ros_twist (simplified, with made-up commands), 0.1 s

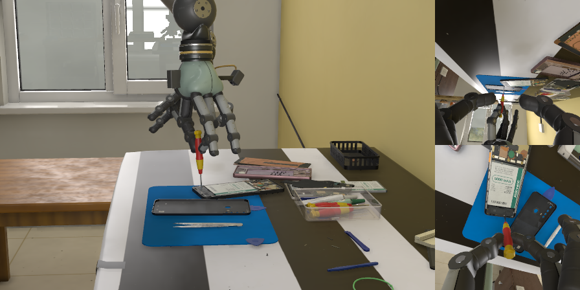R 339 57 800, 3 -13 -99, 55 -83 12, 5, tips 0 -12 144, 23 78 145, 0 11 146, -23 78 145. L 348 270 788, 0 -71 -71, 100 0 0, 29, tips 0 24 129, 23 -102 129, 0 -23 131, -23 -103 129. Base. Camera 321 -1054 1051, 4 97 -22, 100 -4 0

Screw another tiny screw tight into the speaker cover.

right_twist: {linear: {x: 0.004, y: -0.002, z: 0.028}, angular: {x: 0.00, y: -0.02, z: -0.29}}
right_gripper: {position: 0.000}
right_thumb: {thumb_x: 0.000, thumb_y: 0.000, thumb_z: 0.000}
right_index: {index_x: 0.000, index_y: 0.000, index_z: 0.000}
right_middle: {middle_x: 0.000, middle_y: 0.000, middle_z: 0.000}
right_ring: {ring_x: 0.000, ring_y: 0.000, ring_z: 0.000}
left_twist: {linear: {x: 0.000, y: 0.000, z: 0.000}, angular: {x: 0.00, y: 0.00, z: 0.00}}
left_gripper: {position: 0.029}
left_thumb: {thumb_x: 0.000, thumb_y: 0.000, thumb_z: 0.000}
left_index: {index_x: 0.000, index_y: 0.000, index_z: 0.000}
left_middle: {middle_x: 0.000, middle_y: 0.000, middle_z: 0.000}
left_ring: {ring_x: 0.000, ring_y: 0.000, ring_z: 0.000}
cmd_vel: {linear: {x: 0.000, y: 0.000}, angular: {z: 0.00}}
